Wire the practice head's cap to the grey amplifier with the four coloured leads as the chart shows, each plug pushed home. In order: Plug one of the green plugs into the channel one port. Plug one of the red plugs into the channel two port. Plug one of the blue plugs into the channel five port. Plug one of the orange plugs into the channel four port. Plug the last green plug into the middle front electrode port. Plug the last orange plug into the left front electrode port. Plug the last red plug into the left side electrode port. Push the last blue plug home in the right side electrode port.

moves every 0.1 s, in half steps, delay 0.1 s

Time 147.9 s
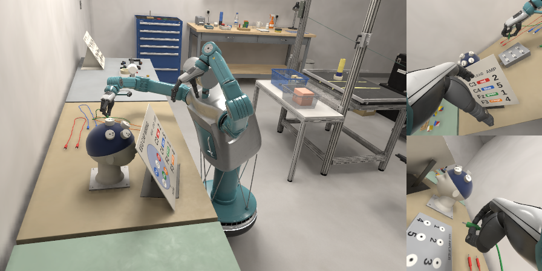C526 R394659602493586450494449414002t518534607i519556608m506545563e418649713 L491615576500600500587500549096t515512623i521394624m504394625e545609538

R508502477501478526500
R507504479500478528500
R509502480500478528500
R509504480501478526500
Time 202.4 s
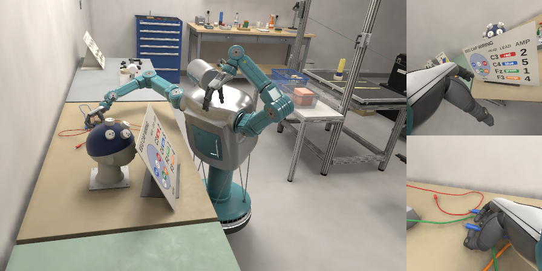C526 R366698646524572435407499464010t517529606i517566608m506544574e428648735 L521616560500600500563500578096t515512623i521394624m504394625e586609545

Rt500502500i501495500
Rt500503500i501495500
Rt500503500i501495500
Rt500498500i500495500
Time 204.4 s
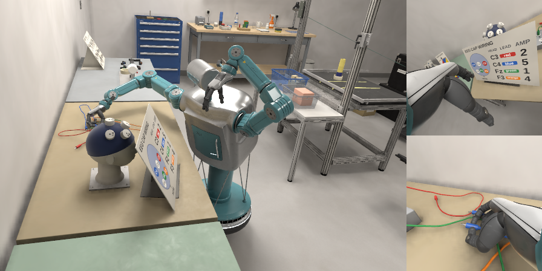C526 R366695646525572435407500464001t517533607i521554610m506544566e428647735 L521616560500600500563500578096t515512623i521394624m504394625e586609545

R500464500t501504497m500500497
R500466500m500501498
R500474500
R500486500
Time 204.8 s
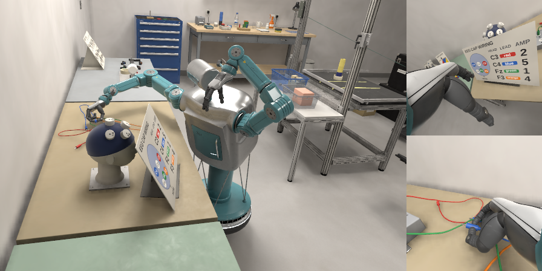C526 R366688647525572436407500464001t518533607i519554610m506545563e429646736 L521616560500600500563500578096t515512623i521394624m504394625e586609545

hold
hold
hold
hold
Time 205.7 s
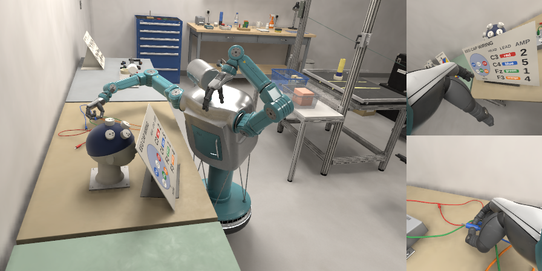C526 R366685646525572436407500464001t518533607i519554610m506545563e429645736 L521616560500600500563500577096t515512623i521394624m504394625e586609545

R525480472505480513500
R529480467505478515500
R530484465504476517500
R530486465504476517500
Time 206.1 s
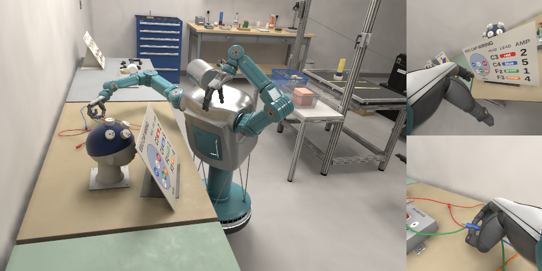C526 R372680640527578443414493450001t518533607i519554610m506545563e427646734 L521616560500600500563500578096t515512623i521394624m504394625e586609545

R530488465506474518500
R530488465505474519500
R532488466503474519500
R531488468503474519500
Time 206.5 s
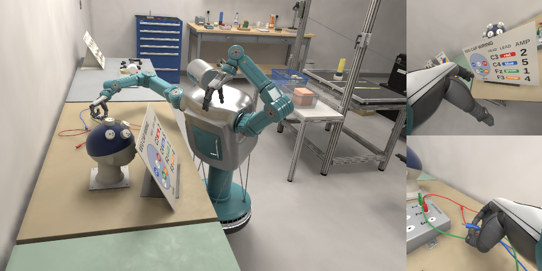C526 R378678632526583451426484434001t518533607i519554610m506545563e424648731 L521616560500600500563500578096t515512623i521394624m504394625e586609545

R528490469505474519500
R528492470504474521500
R528490470502474520500
R527490472502474520500
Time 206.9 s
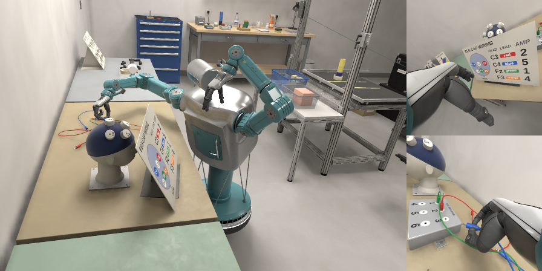C526 R383676627522588458441477422001t518533607i519554610m506545563e421650729 L521616560500600500563500578096t515512623i521394624m504394625e586609545

R525490472504474521500
R525490472504474521500
R526492474501474522500
R525492476501474522500
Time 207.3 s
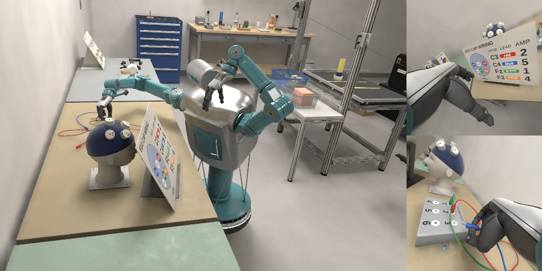C526 R389674620514592464464471411001t518533607i519554610m506545563e417652723 L521616560500600500563500578096t515512623i521394624m504394625e586609545

R523492477501474522500
R523492477501474522500
R522492479501474522500
R522492479499474523500
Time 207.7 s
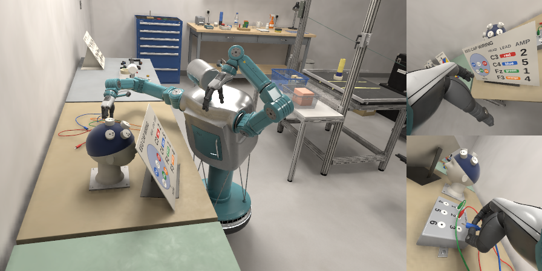C526 R393672616506594467485468406001t518533607i519554610m506545563e414654720 L521616560500600500563500578096t515512623i521394624m504394625e586609545

R522492479499474523500
R521492481499474523500
R520494483499474523500
R520494483499474523500
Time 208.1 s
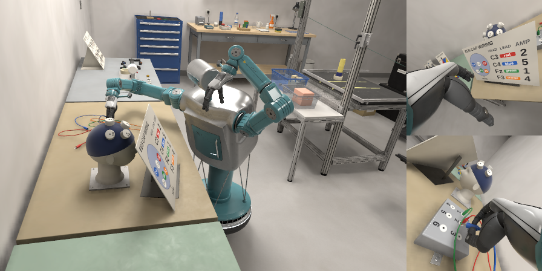C526 R398670611495594467512468406001t518533607i519554610m506545563e411656714 L521616560500600500563500578096t515512623i521394624m504394625e586609545

R520494483499474523500
R518494484499474523500
R517494485497476523500
R517494485497476523500
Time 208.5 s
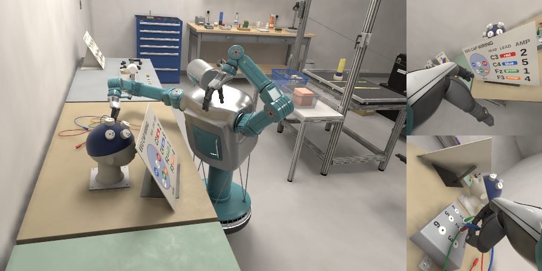C526 R401669608486593465533471410001t518533607i519554610m506545563e409657711 L521616560500600500563500578096t515512623i521394624m504394625e586609545

R519496486496476524500
R517496485496474524500e494500489
R516496487496474524500
R514496488496476524500
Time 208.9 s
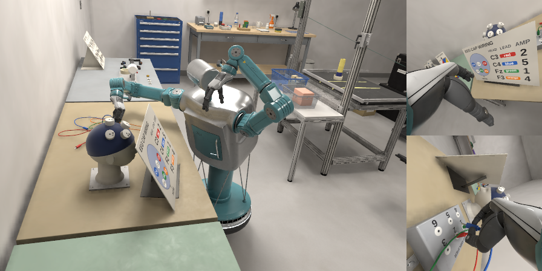C526 R405668604476588459553476419001t518533607i519554610m506545563e407658707 L521616560500600500563500578096t515512623i521394624m504394625e586609545

R515498489494476524500
R515500489494476524500
R515502491495478522500
R513504490495478522500
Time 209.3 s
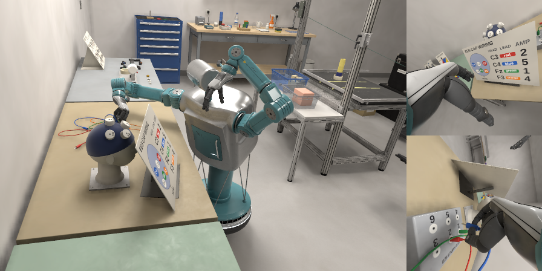C526 R408667601469581451571485431001t518533607i519554610m506545563e406658705 L521616560500600500563500577096t515512623i521394624m504394625e586609545

R513506490494476524500
R512510492494478524500
R511514494493480521500
R509518493494480519500
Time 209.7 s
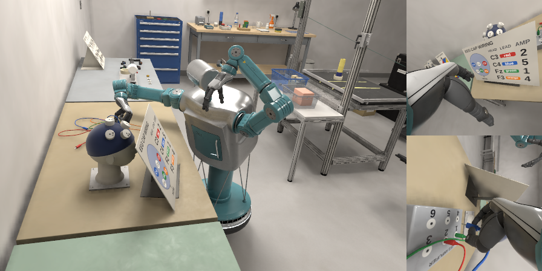C526 R410668599464574442583496444001t518533607i519554610m506545563e406659703 L521616560500600500563500577096t515512623i521394624m504394625e586609545

R504520495495488511500
R503522499498496504500
hold
R500504500
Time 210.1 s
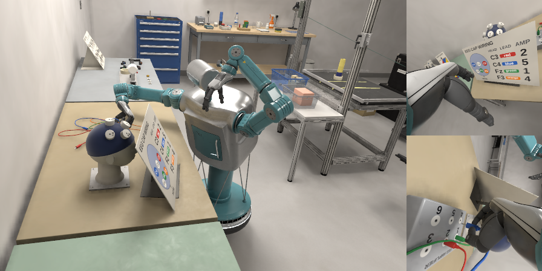C526 R411673598464568437588503452001t518533607i519554610m506545563e406661704 L521616560500600500563500577096t515512623i521394624m504394625e586609545

R500502500
hold
hold
hold
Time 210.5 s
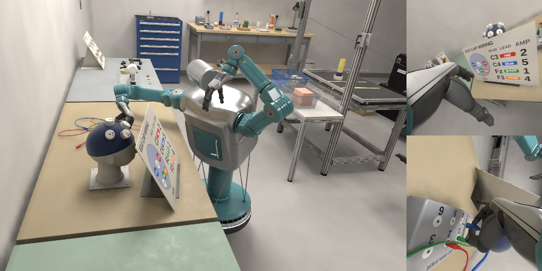C526 R411673598464568437588503452001t518533607i519554610m506545563e406661704 L521616560500600500563500577096t515512623i521394624m504394625e586609545

R499512502497500501500
R499524502
R499528502497500501500
R500524500
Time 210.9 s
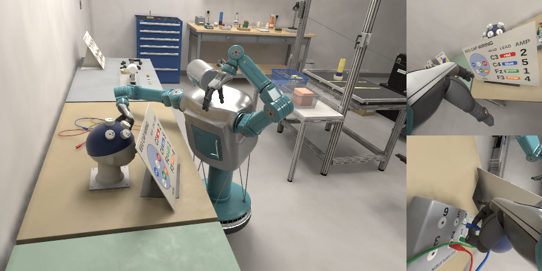C526 R411676598463567436588502452001t518533607i519554610m506545563e407661706 L521616560500600500563500577096t515512623i521394624m504394625e586609545

R500520500
R500516500
hold
Ri502491495
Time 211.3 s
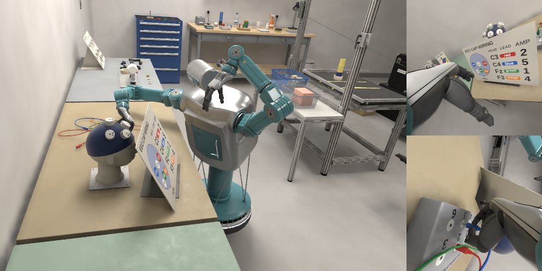C526 R411680598463567436588502452001t518533607i518555610m506545563e408662707 L521616560500600500563500578096t515512623i521394624m504394625e586609545

R500502500t500505497i502490494
Rt500506496i502489493
Rt500507496i502488493
Rt500508495i502487492
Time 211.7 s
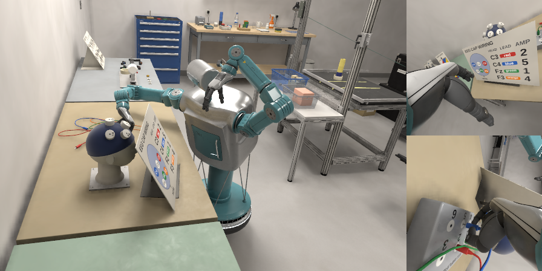C526 R412680598463567436588502452001t518533607i522555610m506545563e408662707 L521616560500600500563500578096t515512623i521394624m504394625e586609545

Rt500509495i500486491
hold
hold
Rt501506497i502489494
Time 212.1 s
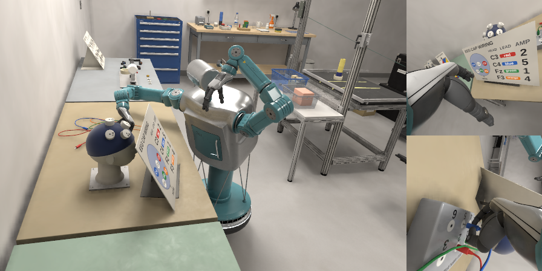C526 R411680598463567436588502452001t517534607i518555610m506545563e408662707 L521616560500600500563500577096t515512623i521394624m504394625e586609545

Rt501505497i502490494
R500504500t501506497i503488493
R500506500499500497500t501507496
R499508502t501508496i503487492
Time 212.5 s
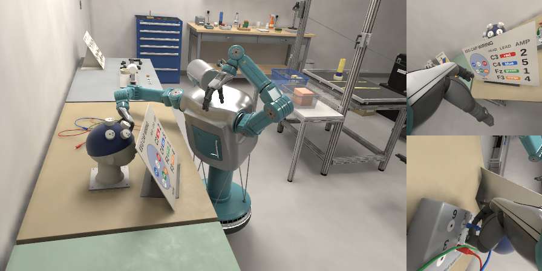C526 R412681598463567435588502452001t517534607i518555610m506545563e408662708 L521616560500600500563500577096t515512623i521394624m504394625e586609545

R499510502t501510495i503486491
Rt501511494i503484490
R497508501t502513493i504483488
R497504501500500500500t502514492i504481487
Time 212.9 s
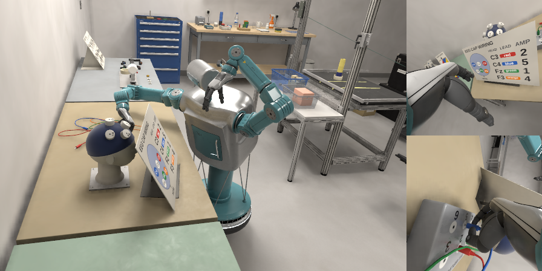C526 R412681598464567435588501452001t517534607i519555610m506545563e408662708 L521616560500600500563500578096t515512623i521394624m504394625e586609545

Rt502516491i504480486
hold
R497504501500500500500
hold
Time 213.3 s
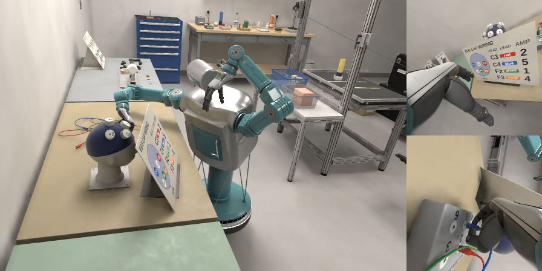C526 R412681598464567435588501452001t517534607i518554610m506545563e408662708 L521616560500600500563500578096t515512623i521394624m504394625e586609545

hold
R498506499503500499500
R498508499
R497510501
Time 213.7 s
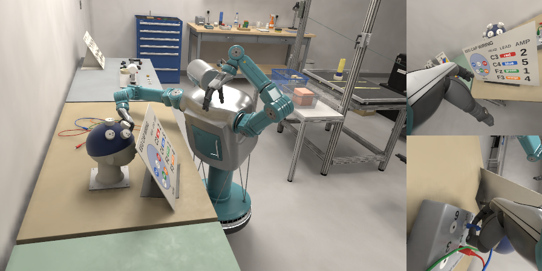C526 R412682598464568435588500452001t517534607i518554610m506545563e408662708 L521616560500600500563500577096t515512623i521394624m504394625e586609545

R497514503500500500500
R497518503
R497520503501500498500
R497520503501500498500
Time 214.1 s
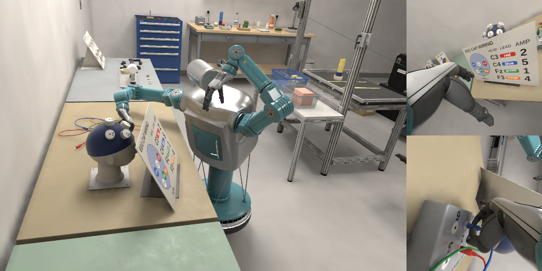C526 R412682598465567435588499452001t516534607i518555610m506545563e408662709 L522615560500600500563500577096t515512623i521394624m504394625e586609545

R497520503
R497518503500500500500
R498516506
R498518506500500500500
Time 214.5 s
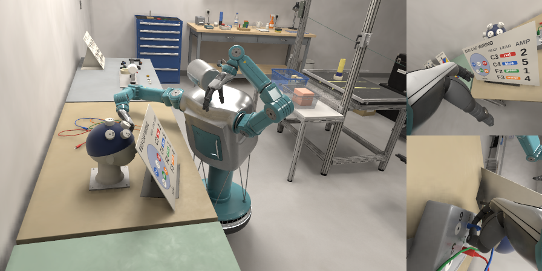C526 R412683598465566434588499452001t516534607i518555610m506545563e409662710 L522616560500600500563500578096t515512623i521394624m504394625e586609545

hold
R497512503504500500500
R498508499506500500500
R498506499
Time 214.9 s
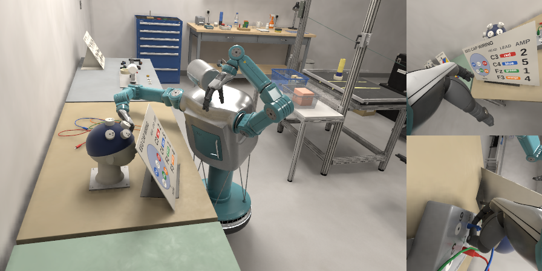C526 R412683599464567435587499451001t516534607i518555610m506545563e408662709 L521616560500600500563500577096t515512623i521394624m504394625e586609545

hold
R497506501502500501500
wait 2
R497500501
R498494499
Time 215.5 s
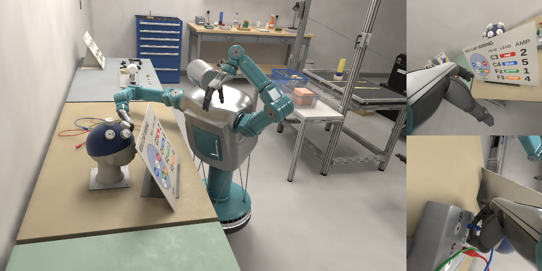C526 R412683598464567435587500452001t516534607i518555610m506545563e408662709 L521616560500600500563500577096t515512623i521394624m504394625e586609545

R500494500
hold
R499496502497500501500
hold
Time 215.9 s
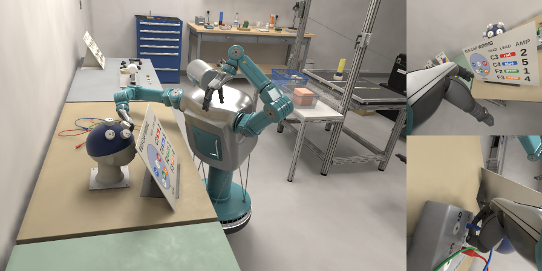C526 R412683598464567435587499452001t517534607i519554610m506545563e408662709 L521616560500600500563500577096t515512623i521394624m504394625e586609545

hold
R500498500t501513493i503485489
R502498505t500505498i501494497
R515490530t500499500i500501500
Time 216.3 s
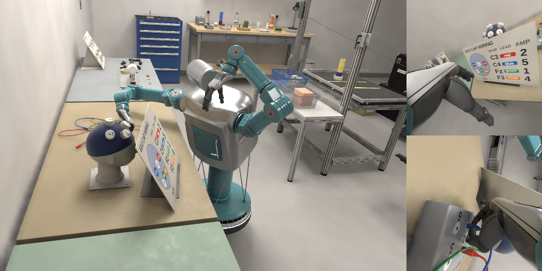C526 R412683599464567435587499452001t517534607i519554610m506545563e408662709 L521616560500600500563500577096t515512623i521394624m504394625e586609545

R530476558t500498500
R534454564t500497500i499503500m500500501
R527444548t500493500i499511499m500499505
R515462526t499488499i498514498m500498507
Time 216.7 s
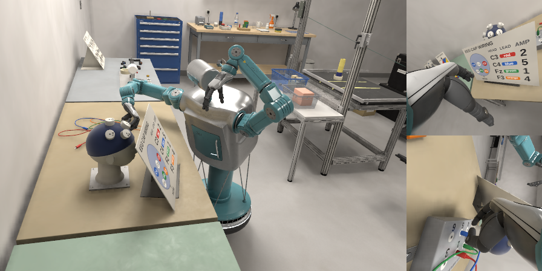C526 R417676609464567435587500451004t517532607i518556610m506545563e413656719 L521615560500600500563500577096t515512623i521394624m504394625e586609545

Rt500492499m500500506
Rt500496500m500500506
Rt500502500i500502499m500500505
Rt500502500
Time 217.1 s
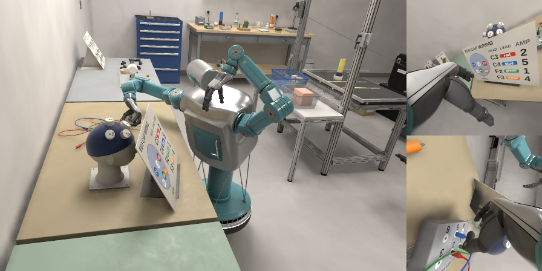C526 R418673611464567435587500452018t517523607i517569608m506544571e415653721 L521616560500600500563500578096t515512623i521394624m504394625e586609545

hold
hold
R501494503
R503490503503502497500
R502488505505504493500
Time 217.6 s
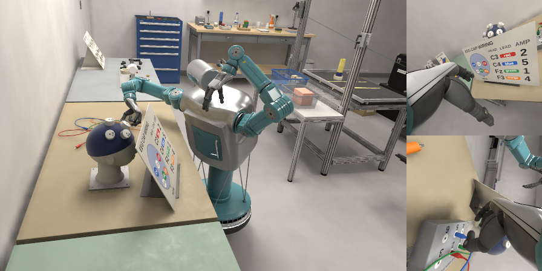C526 R419672611464567435587499451017t517524606i517569608m506543574e415653721 L521616560500600500563500577096t515512623i521394624m504394625e586609545

R501490507507504488500
R502494512511504483500
R503496512512506481500
R502500510513508479500
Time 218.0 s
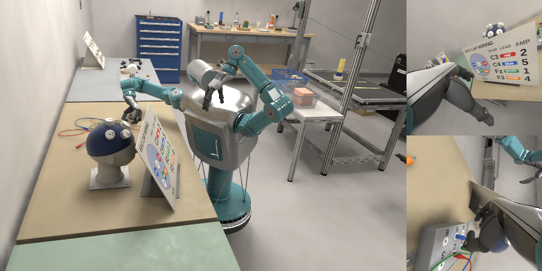C526 R419670614470576442585493448017t517525606i517569608m506543574e414654720 L521616560500600500563500577096t515512623i521394624m504394625e586609545

R502502510514508478500
R500504511516508478500
R502506512516508478500
R502506512516508478500
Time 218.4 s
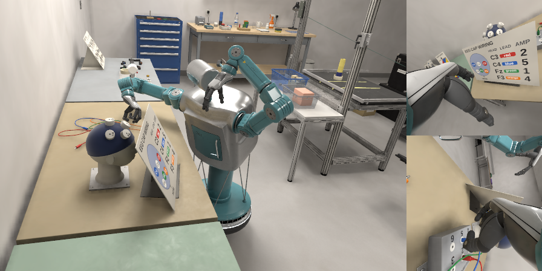C526 R420671616479585451581486442017t517525606i517569608m506543574e413654719 L521616560500600500563500577096t515512623i521394624m504394625e586609545

R502506512516508477500
R500506511518510477500
R502506512518510477500
R502506512517508479500
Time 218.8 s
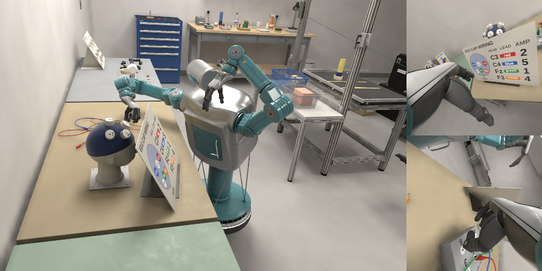C526 R421673619491592463573481435017t517525606i517569608m506543574e412655717 L521616560500600500563500577096t515512623i521394624m504394625e586609545

R502508512517508479500
R500508511518508477500
R500506511518508477500
R500508511518510477500
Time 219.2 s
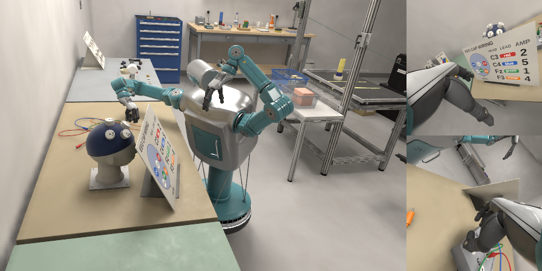C526 R422674622506597475566478428017t517525606i517569608m506543574e411657715 L521616560500600500563500577096t515512623i521394624m504394625e586609545

R502508512518510477500e498498499
R502508512519508480500e497498492
R502506512519508480500
R501508509516506483500
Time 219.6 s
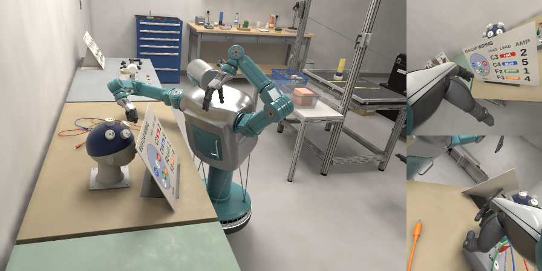C526 R423676626522597490556479420017t517525606i517569608m506543574e410657714 L521615560500600500563500577096t515512623i521394624m504394625e586609545

R500504506511504489500
R500502504505502493500
hold
R500500500500500500500
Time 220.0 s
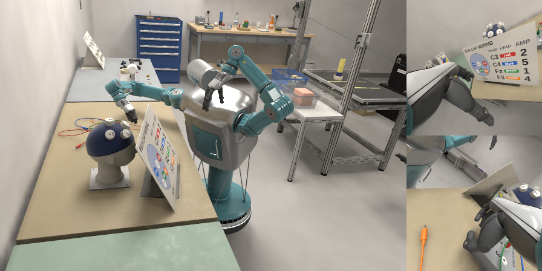C526 R423677627528596494553479418017t517525606i517569608m506543574e410657713 L521616560500600500563500578096t515512623i521394624m504394625e586609545

hold
B500501499
B503505490
B508513474
B513521457
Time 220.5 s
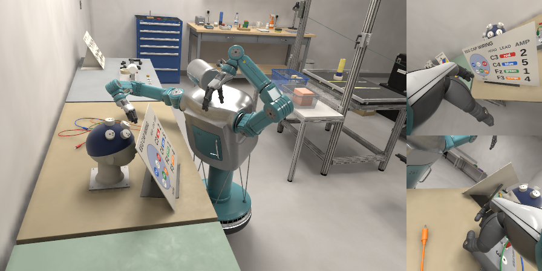C526 R423676628527596493551479417017t517525606i517569608m506543574e413657716 L520615560500600500565500576096t515512623i521394624m504394625e582609541

B517527445
B520530439
B520530440
B517527447
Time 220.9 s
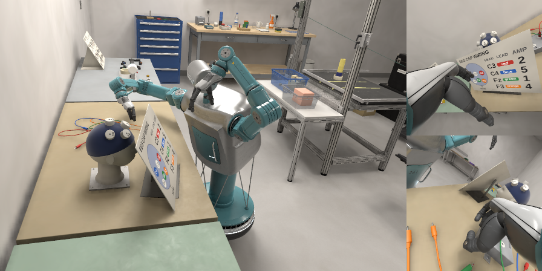C526 R421677637526596488536479409017t517525606i517569608m506543574e427657725 L504616553500600500577500564096t515512623i521394624m504394625e562609523

B512520459
B507512476
B502505489
B502507486
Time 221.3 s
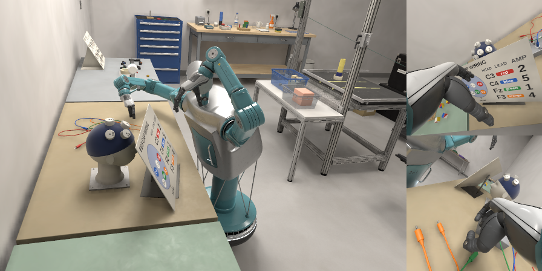C526 R420677642524596486526479406017t517525606i517569608m506543574e434657729 L494616550500600500583500555096t515512623i521394624m504394625e552609516

B504516471
B507527454
B509534443
B510536439
